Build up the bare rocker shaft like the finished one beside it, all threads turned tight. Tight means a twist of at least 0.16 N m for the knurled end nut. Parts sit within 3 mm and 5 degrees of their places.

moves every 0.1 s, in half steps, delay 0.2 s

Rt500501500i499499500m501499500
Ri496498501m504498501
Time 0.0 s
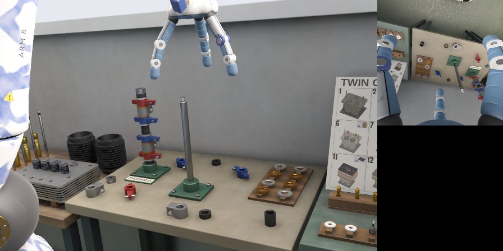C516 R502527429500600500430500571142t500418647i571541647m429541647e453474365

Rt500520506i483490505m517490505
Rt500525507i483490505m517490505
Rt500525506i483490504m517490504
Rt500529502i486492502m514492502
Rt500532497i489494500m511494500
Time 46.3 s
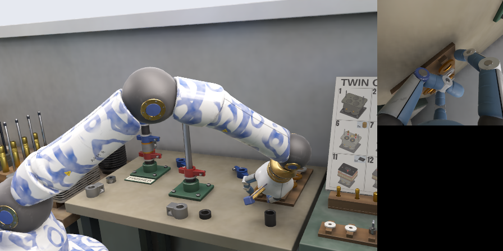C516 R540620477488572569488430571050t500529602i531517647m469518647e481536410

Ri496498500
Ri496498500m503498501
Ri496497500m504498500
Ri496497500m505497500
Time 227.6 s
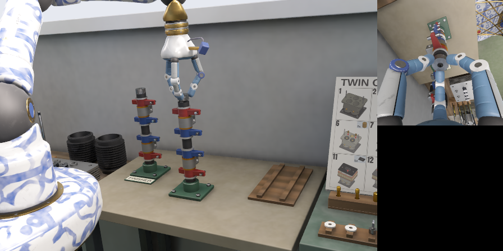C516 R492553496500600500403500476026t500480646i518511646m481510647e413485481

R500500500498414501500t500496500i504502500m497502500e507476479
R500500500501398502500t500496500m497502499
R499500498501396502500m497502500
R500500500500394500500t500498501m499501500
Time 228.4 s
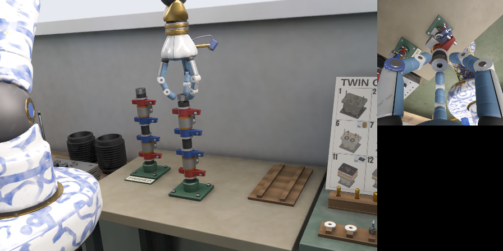C516 R492553496500600500488500401037t500474647i522513647m477513647e417474470

R500498500498394501500
R500500500500396500500
R500500500501394502500
R500500500501396502500e514488478
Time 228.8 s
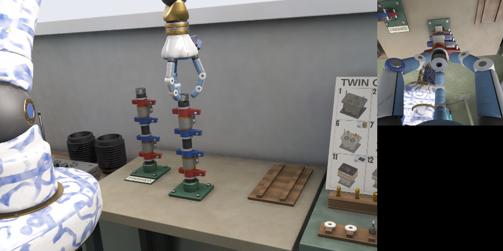C516 R493553496500600499561499421037t500474647i522513647m477513647e421469463

R500498500501396502500
R498500501501394502500
R500500500500394500500
R500500500500394500500
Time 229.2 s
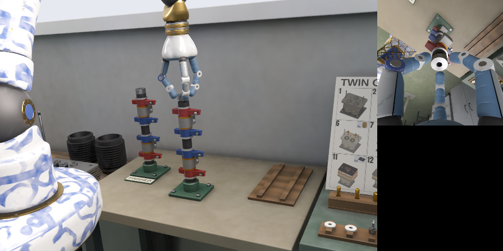C516 R492553496500600500599500486037t500474647i522513647m477513647e425467458

R500498500499394503500
R502500499499394503500
R500500500501394502500e510496489
R499500498500394500500
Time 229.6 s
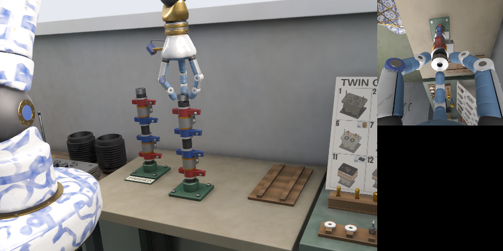C516 R493553496500600499581500559037t500474647i522513647m477513647e428465454

R499500498500394500500
R500500500501394502500
R500500500501394502500
R500500500500394500500
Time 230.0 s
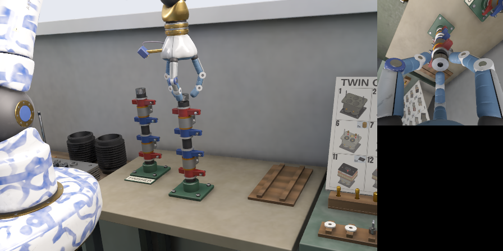C516 R493553496500600500516500599037t500474647i522513647m477513647e430464451

R500500500500404500500
R500498500498442501500
R500498500500480500500
hold
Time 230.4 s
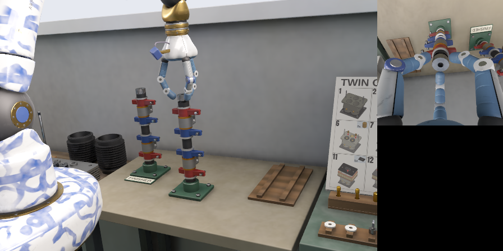C516 R493553496500600500448500585037t500474647i522513647m477513647e432464449

R500500500500500500500
R500500500t500504500i497498500m503498500
R500502500500502500500t500506500i496497500m504498500
R499502498500504500500t500506500m504498500
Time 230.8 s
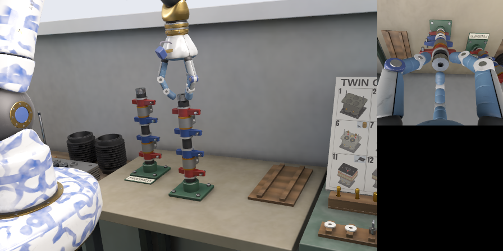C516 R493553496500600500445500583037t500474647i522513647m477513647e432464449

R500502500500506500500t500506500i496497500m504498500
R500502500500506500500t500501500i499500500m504498500
R500502500500506500500t500500499m504497500
R500502500500506500500t500508497i492496497m507496497
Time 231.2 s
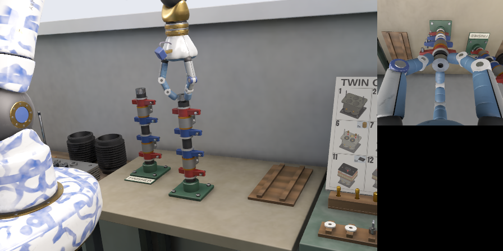C516 R493553496500600500447500585027t500480648i520511647m481511647e432464449

R500502500500514500500t500518492i480489489m518489489
R500502500500532500500t500522490i475485485m523486485e494502510
R498502501500566500500t500520490i475486485
R498502501500596500500m522488486
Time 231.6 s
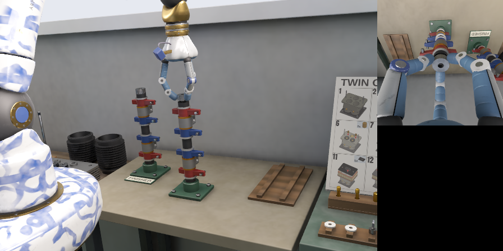C516 R493553496500600500455500589024t500481647i519510647m483510646e432464450

R498500501500610500500t500522488i473485482m525487484
R501500502499612498500t500524487i470483480m528485481
R501500502499614498500t500526485i468482477m530484479
R501500502501612497500e483506519
